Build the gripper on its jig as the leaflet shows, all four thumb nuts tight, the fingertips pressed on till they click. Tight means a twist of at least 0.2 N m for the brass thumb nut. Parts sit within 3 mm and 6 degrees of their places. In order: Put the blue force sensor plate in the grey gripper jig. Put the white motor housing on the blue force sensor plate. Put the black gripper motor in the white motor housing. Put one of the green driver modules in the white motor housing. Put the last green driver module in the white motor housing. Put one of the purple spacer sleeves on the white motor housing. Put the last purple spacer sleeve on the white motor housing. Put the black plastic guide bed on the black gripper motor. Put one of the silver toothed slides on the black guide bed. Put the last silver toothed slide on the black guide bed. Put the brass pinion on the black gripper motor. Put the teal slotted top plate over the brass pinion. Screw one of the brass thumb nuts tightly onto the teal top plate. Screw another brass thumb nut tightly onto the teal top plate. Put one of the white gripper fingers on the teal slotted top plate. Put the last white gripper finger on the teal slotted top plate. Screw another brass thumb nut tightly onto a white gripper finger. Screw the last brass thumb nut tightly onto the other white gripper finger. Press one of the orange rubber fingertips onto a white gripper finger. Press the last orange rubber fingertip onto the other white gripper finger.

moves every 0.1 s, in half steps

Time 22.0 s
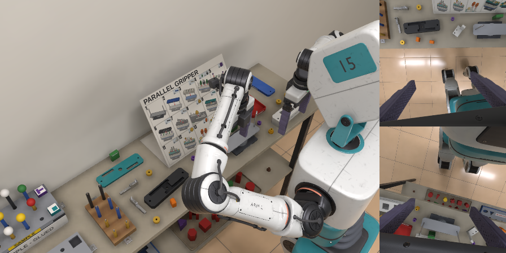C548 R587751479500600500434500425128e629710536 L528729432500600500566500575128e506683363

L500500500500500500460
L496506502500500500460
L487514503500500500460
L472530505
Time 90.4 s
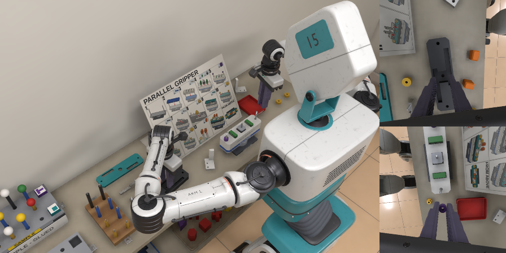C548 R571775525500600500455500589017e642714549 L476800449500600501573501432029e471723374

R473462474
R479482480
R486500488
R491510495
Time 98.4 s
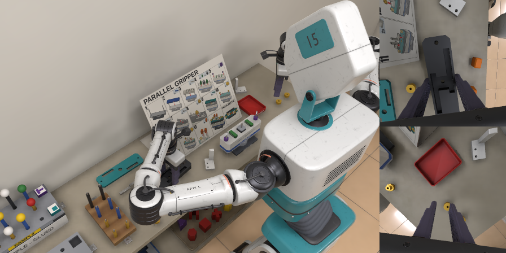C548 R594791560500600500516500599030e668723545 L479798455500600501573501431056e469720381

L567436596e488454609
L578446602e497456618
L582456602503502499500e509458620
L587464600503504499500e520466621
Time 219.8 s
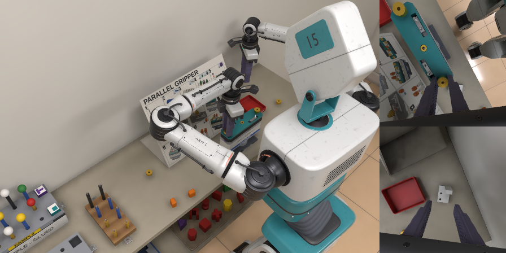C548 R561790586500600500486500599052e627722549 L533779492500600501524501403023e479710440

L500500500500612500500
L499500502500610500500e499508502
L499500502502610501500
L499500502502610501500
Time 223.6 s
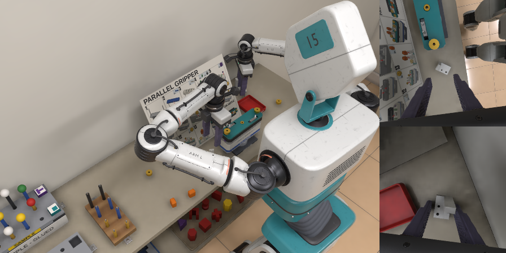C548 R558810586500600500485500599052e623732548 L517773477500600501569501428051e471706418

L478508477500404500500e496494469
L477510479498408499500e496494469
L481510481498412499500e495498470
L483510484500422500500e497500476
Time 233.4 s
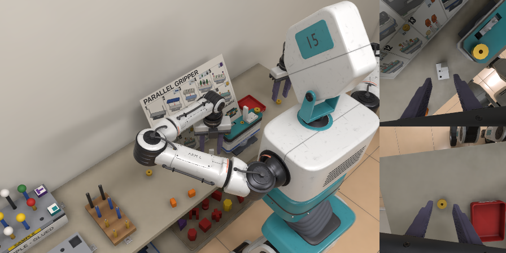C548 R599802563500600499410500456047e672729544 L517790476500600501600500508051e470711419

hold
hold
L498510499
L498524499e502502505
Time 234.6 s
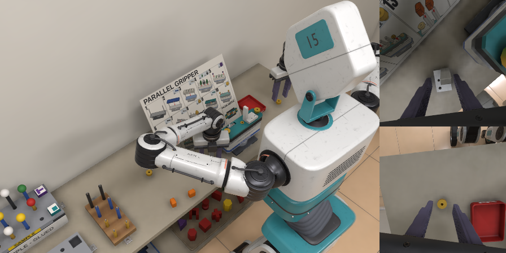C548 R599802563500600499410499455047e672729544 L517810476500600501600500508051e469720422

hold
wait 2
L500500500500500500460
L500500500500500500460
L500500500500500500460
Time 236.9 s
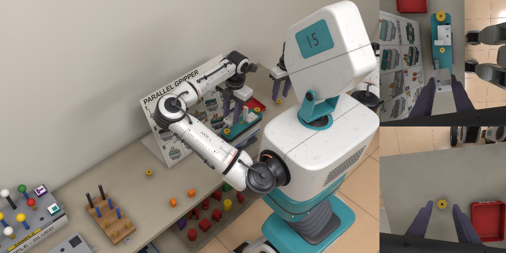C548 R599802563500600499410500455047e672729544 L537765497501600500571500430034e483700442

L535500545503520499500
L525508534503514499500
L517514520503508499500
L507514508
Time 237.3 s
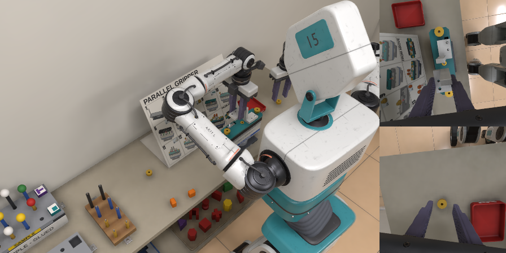C548 R599802563500600499411500455047e672729544 L542767503501600501565500424034e489701449

L499512502
L498506499
hold
hold
L496508498
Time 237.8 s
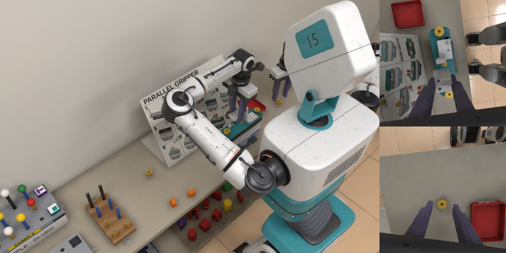C548 R599802563500600499410499455047e672729544 L542768503501600502565501424034e488701449

L494518495
L491526491
L490528493499498502500
L494526495
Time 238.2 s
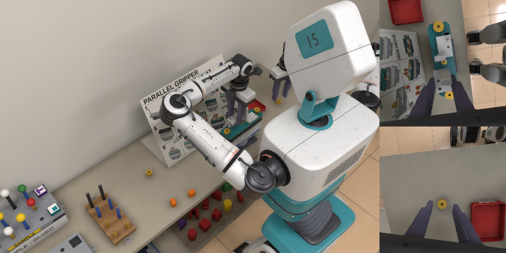C548 R599802563500600499410499455047e672729544 L540773502500600501565501424034e487704449

L499520497
L500514500
L500510500
L500506500
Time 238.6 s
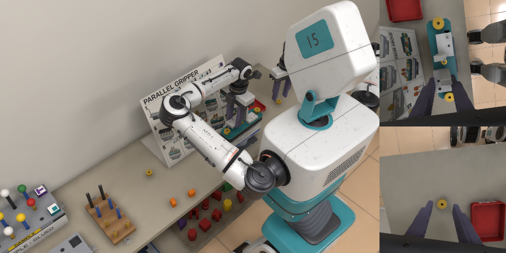C548 R599802563500600499410499455047e672729544 L540776502500600501566501424034e486705449

hold
hold
L500500500
L500492500
L500488500
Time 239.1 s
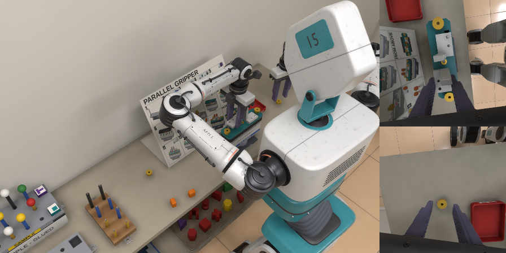C548 R599802563500600499410499455047e672729544 L540776502500600501565501424034e486705449

L500486500
Le502488496
hold
hold
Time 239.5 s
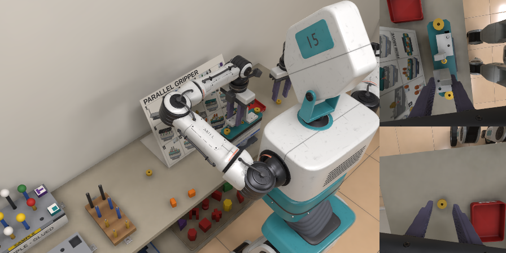C548 R599802563500600499410499455047e672729544 L540774502500600501565501424034e487703448

L499506502
L499512502
L500514500
L500512500
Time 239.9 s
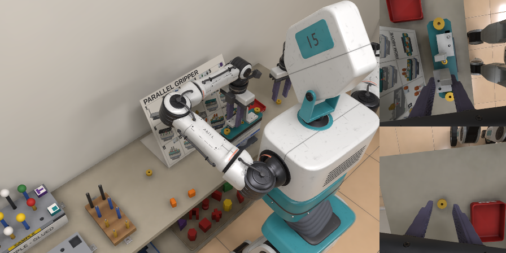C548 R599802563500600499410499455047e672729544 L540776502500600501565501424034e487705449

L500508500
hold
hold
L500498500
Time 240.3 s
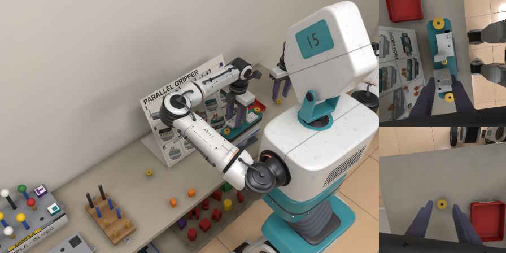C548 R599802563500600499410499455047e672729544 L540776502500600501566501424034e487705449

L500492500
L500488500
L500488500
L500492500
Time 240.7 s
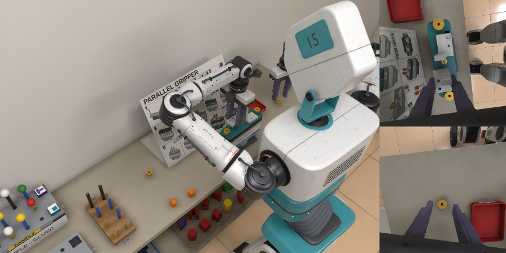C548 R599802563500600499410499455047e672729544 L540774502500600501565501424034e487704449

hold
hold
hold
L500506500
L501512498
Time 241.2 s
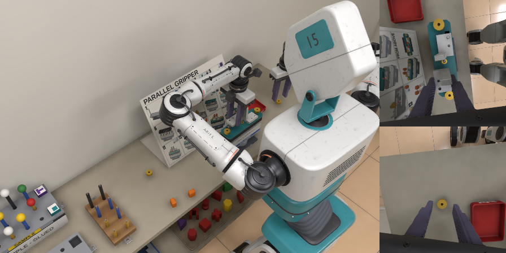C548 R599802563500600499410499455047e672729544 L540774502500600501566501424034e487704449

L501514498
L500512500
L500508500
hold
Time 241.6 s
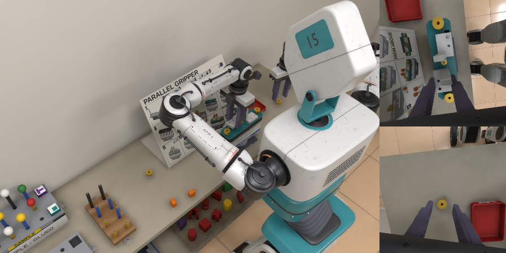C548 R599802563500600499410499455047e672729544 L540777502500600501566501424034e486705449

hold
hold
L500508500
L500514500
L500516500
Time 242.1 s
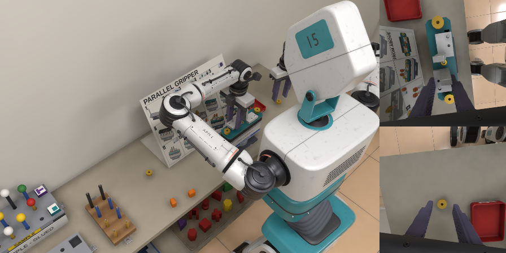C548 R599802563500600499410499455047e672729544 L540779502500600501565501424034e486707449

L500514500
hold
L500502500
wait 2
R500500500500500500494 L500502500500500500512
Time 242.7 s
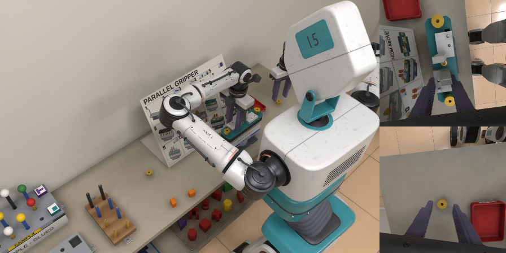C548 R599802563500600499410499455047e672729544 L540780502500600501565501424034e486707449

hold
hold
hold
hold
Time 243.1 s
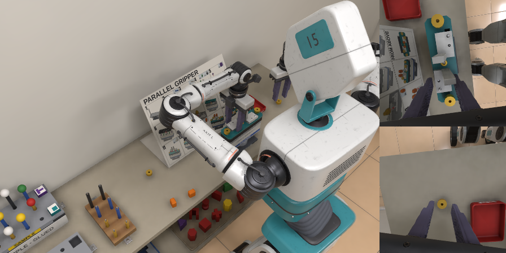C548 R599802563500600499410499455041e672729544 L540780502500600501566501424046e486707449

hold
R500506500 L500494500
R502516501 L500482500
R502524501 L500462500
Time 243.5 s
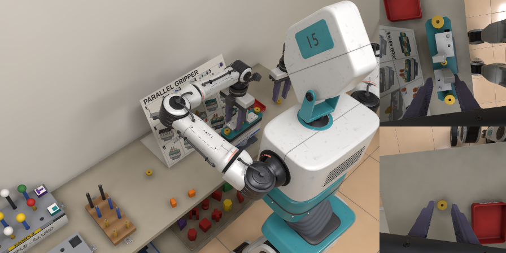C548 R599804563500600499410500455041e672729544 L540778502500600501565501424046e486706449

R500530500 L500442500e506468492
R500526500 L500432500e509462491
R500518500 L502434501
R500510500 L498446499
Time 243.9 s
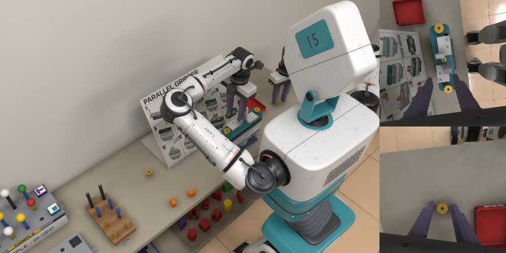C548 R599809563500600499411499455041e671731544 L540764502500600501566501424046e488700447

L491462495497496501500
L476478485498488499500
L457492475500476500500
L434510463500462500500
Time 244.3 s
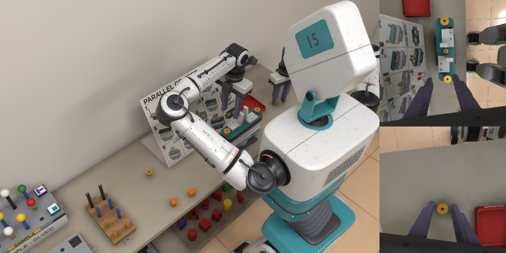C548 R599809563500600499410499455041e671731544 L533760497500600501575501434046e485698443

L413526454500448500500e450510424
L400536450500438500500e449514412
L395542447500432500500e453524410
L393546446498430499500e458530408
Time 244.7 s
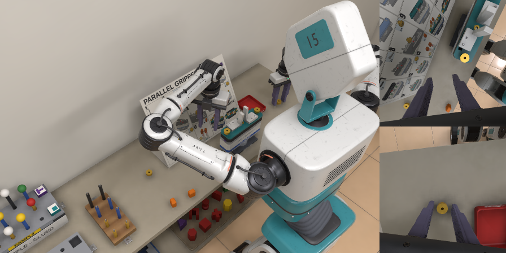C548 R599809563500600499410499455041e671731544 L512768486500600501597500476046e474702424

L393548446498430499500e467532408
L393548446499432502500e476534413
L393548446499432502500e483534416
L394548449499432502500e488536424
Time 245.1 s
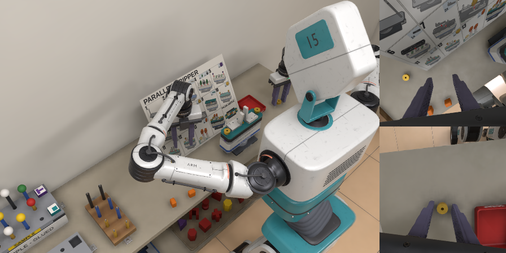C548 R599809563500600499410499455041e671731544 L488779474500600501596499528046e468709404

L395548451500432500500e494532429
L401550457500436500500
L409548466499442502500
L423546480499450502500
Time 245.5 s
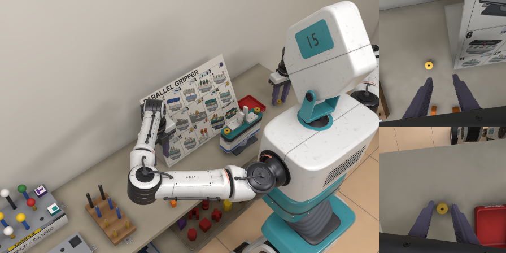C548 R599809563500600499410499455041e671731544 L467790466500600501573499568046e467716391

L436544493499456502500
L453544500499466502500
L470542502500480500500
L485534503502490501500
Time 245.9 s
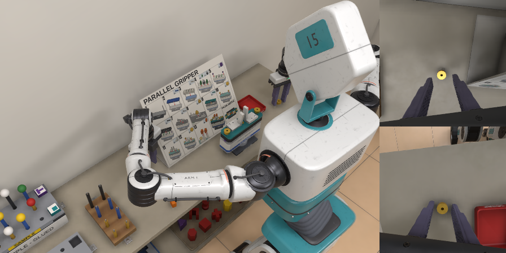C548 R599809563500600499410499455041e671731544 L458800466500600501556499583046e467720392

L495524502
L499514502
hold
L500500500500500500500
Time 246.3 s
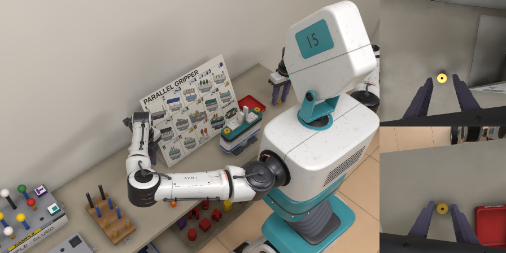C548 R599809563500600499410499455041e671731544 L458802466500600501556499583046e466721392

hold
L500500500
R500500500500500500460
hold
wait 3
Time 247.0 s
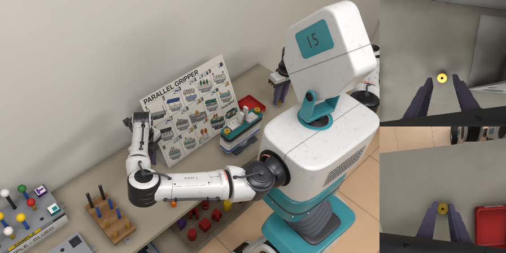C548 R599809563500600499410499455024e671731544 L458802466500600501556499583046e466721392

hold
R500492500
R500480500
R494460490500494500500
